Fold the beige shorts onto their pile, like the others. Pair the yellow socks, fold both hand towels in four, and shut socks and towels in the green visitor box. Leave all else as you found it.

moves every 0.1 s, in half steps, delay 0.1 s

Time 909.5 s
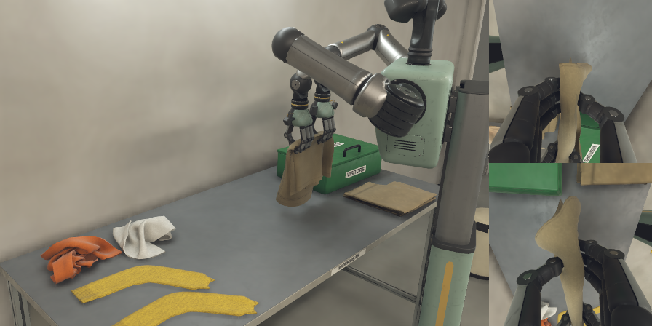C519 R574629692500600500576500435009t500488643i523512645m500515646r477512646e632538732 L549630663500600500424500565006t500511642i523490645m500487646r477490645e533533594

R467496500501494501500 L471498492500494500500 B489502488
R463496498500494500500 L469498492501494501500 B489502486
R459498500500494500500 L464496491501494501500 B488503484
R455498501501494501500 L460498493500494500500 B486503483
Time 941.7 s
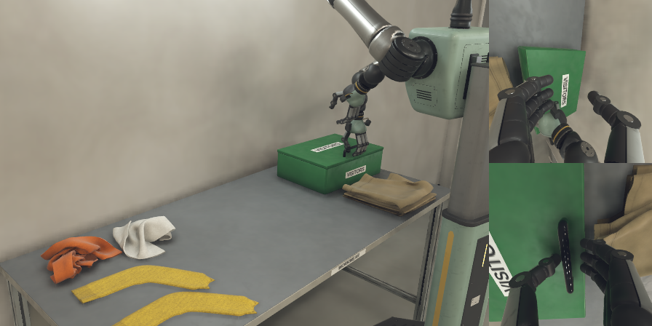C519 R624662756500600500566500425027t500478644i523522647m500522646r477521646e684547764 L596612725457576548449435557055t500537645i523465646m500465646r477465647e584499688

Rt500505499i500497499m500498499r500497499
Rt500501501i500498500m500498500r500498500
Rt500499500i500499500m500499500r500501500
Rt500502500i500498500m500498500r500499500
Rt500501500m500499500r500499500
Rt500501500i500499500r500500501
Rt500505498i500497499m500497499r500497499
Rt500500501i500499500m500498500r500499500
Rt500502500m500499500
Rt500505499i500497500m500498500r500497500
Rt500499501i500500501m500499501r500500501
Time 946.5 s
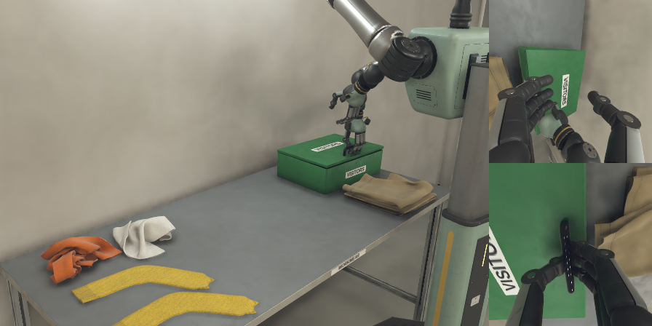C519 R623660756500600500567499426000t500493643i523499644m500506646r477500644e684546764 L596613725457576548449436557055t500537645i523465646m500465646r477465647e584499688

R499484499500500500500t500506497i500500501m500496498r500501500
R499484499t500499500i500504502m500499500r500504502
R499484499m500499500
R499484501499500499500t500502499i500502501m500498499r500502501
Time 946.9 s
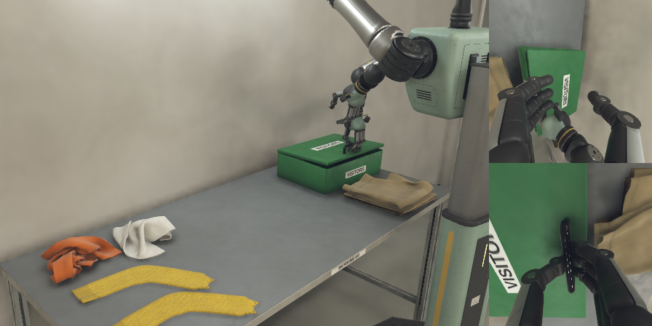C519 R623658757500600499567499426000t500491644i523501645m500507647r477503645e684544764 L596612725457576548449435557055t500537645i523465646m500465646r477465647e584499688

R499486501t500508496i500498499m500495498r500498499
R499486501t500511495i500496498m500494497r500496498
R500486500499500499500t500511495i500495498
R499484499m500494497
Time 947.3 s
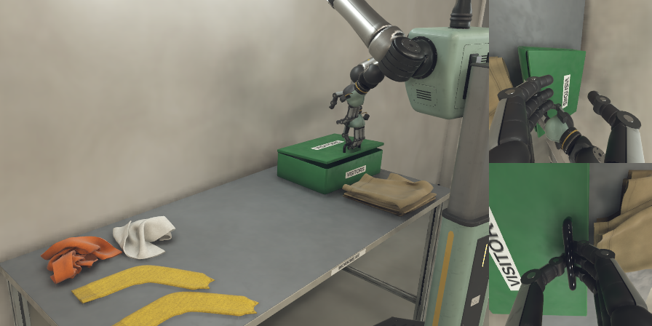C519 R622655757502600498567497426000t500493643i523501645m500506646r477502644e684543764 L596613725457576548449436557055t500537645i523465646m500465646r477465647e584499688

R499484499
R500484500
R500486500499500499500
R500486500
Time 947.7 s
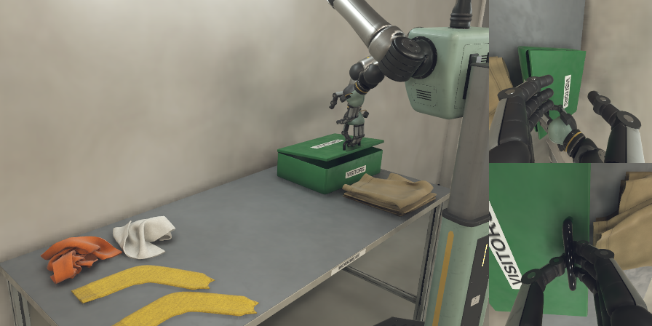C519 R622653758502600497567496426000t500493643i523501645m500506646r477501644e684542764 L596612725457576548449436557055t500537645i523465646m500465646r477465647e584499688

R499486499
R499486499499500499500
R500486500
R500484500
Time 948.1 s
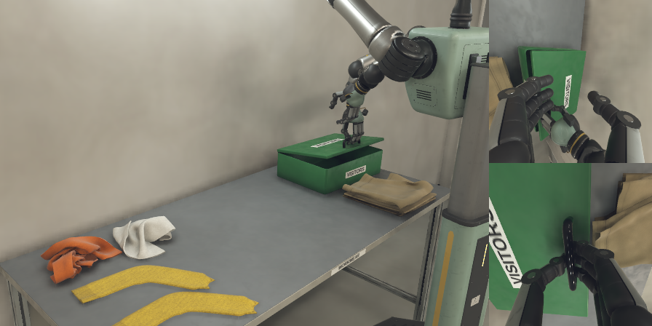C519 R621651759503600496567495426000t500493643i523501645m500507646r477501644e683540763 L596612725457576548449436557055t500537645i523465646m500465646r477465647e584499688

R500484500499500499500
R500486500
R499490499
hold
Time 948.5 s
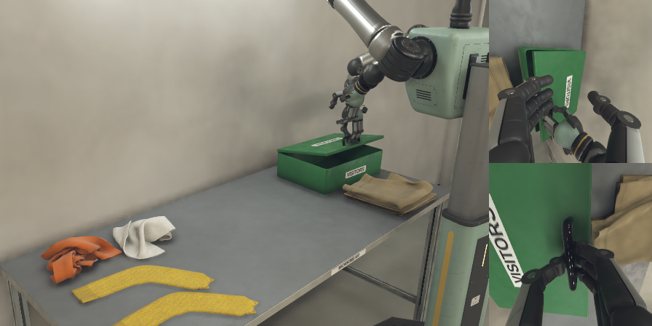C519 R621649759504600495566494426000t500493643i523500645m500507646r477501644e683539763 L596613725457576548449436557055t500537645i523465646m500465646r477465647e584499688

hold
R503494497500498500500
R501492499
R499486501500500497500
R494478503
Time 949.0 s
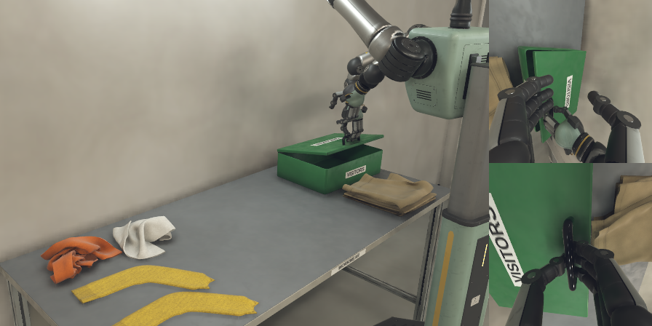C519 R621648759504600495567493426000t500493643i523500645m500507646r477501644e682539763 L596613725457576548449436557055t500537645i523465646m500465646r477465647e584499688

R492472506499500499500
R492468509496500499500r500499500
R490466510497500497500
R490466510
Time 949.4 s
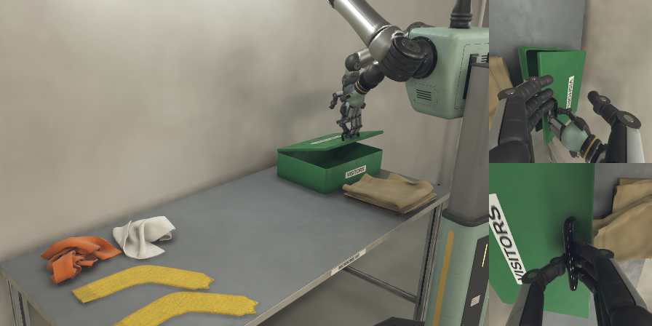C519 R619642761506600493567491426000t500494643i523500645m500507646r477501644e681536761 L596612725457576548450435557055t500537645i523465646m500465646r477465647e584499688

R490468510499500499500r500498499
R490470510497500497500
R492470509
R492472509
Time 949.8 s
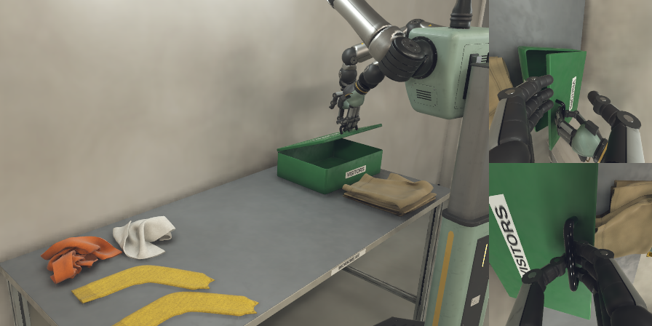C519 R616636764508599491566488426000t500494643i523500645m500507646r477501644e678533760 L596612725457576548449435557055t500537645i523465646m500465646r477465647e584499688

R489474509499500499500r500499500
R492476509
R490474510499500499500
R490476510
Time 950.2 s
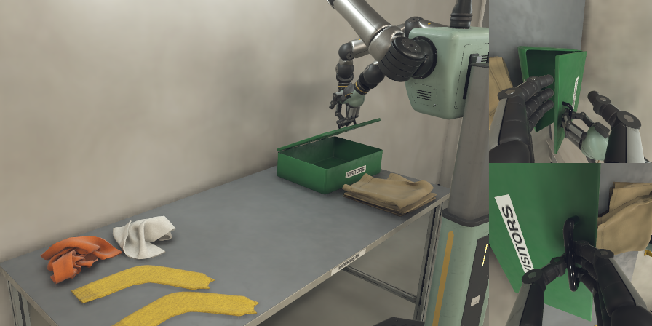C519 R614631766509599490566487426000t500494643i523500645m500507646r477500645e676531758 L596612725457576548449436557055t500537645i523465646m500465646r477465647e584499688

R490478510499498499500m500492497
R490478510
R490478510499500499500
R492478512497500497500r500499499
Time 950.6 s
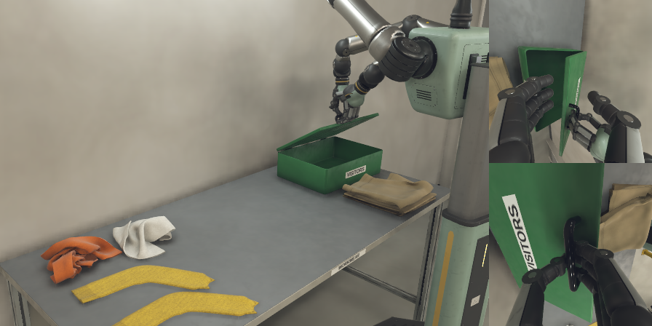C519 R612627769510599489566486427000t500494643i523500645m500507646r477500644e672529755 L596612725457576548449435557055t500537645i523465646m500465646r477465647e584499688

R489478512
R489478512500500497500
R492480509t500508496
R495484506499500499500
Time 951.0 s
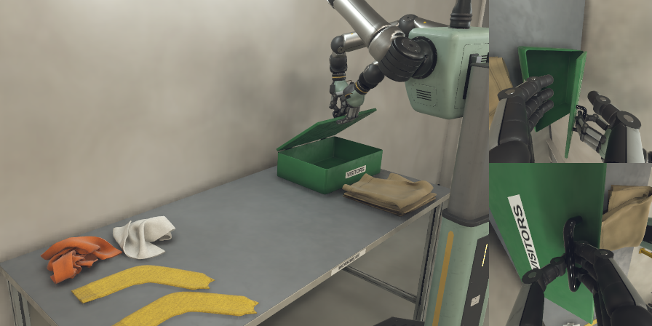C519 R609623772512599488566483427000t500495643i523500645m500508646r477500644e667529751 L596612725457576548449435557055t500537645i523465646m500465646r477465647e584499688

R497488503
hold
hold
hold
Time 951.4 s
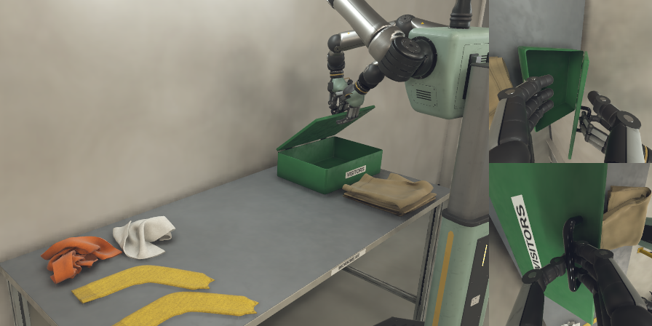C519 R608622773512598487566482427000t500494643i523499645m500507646r477500644e665529749 L596613725457576548449436557055t500537645i523465646m500465646r477465647e584499688

L501500501503500503500t500499500m500501500r500501500
L499502507504500504500t500495500i500502500m500502500r500502500
L495504514506500505500t500498500
L492504520509500505500t500496500m500502500r500502500
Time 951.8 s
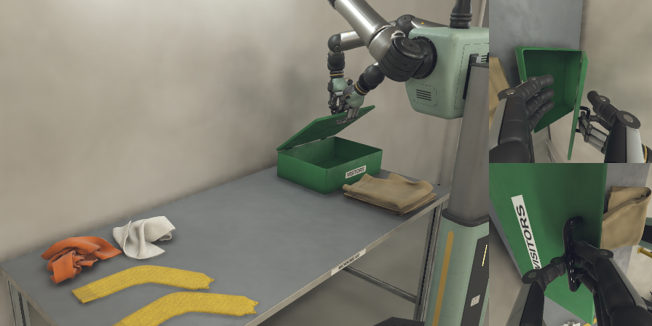C519 R608622773512598487566482427000t500494643i523499645m500507646r477500644e665529749 L595613727455574550451433556051t500535645i523466646m500466646r477466647e586501690

L489506523510498507500t500499500
Rr500499500 L488506524509498508500t500498500
L489506523507500507500t500494499i500504500m500504500r500504500
L489506520506500505500t500497500i500503500m500503500r500503500
